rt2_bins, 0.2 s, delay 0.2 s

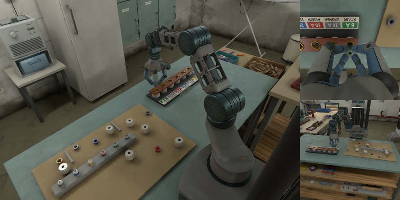R 628 -218 114, -1 0 -100, 72 70 0, 20, tips 0 -19 157, 20 0 157, 0 20 157, -20 0 157. Base. Camera -34 474 771, 56 -54 -64, -72 -69 -4

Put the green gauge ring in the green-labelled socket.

0 128 128 124 128 128 128 247 128 128 128 128 128 128 128 128 128 128 128 128 128 128 128
